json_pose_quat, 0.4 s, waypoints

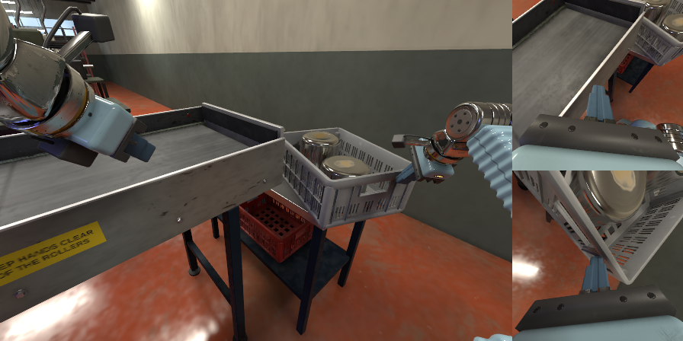R 159 -685 876, 41 -34 -85, 55 -65 53, 0. L 378 -121 1045, 50 -54 -67, -85 -47 -26, 0. Head -40 29. Camera 40 -61 1173, 67 -57 -48, -65 -76 0
{"right": {"position": [0.159, -0.685, 0.876], "rotation": [0.240, 0.898, 0.341, 0.139], "gripper": 0.000}, "left": {"position": [0.378, -0.121, 1.045], "rotation": [0.094, 0.761, -0.507, 0.394], "gripper": 0.000}, "head": [-0.701, 0.498]}

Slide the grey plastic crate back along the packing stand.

{"right": {"position": [0.142, -0.708, 0.876], "rotation": [0.263, 0.899, 0.327, 0.125]}}
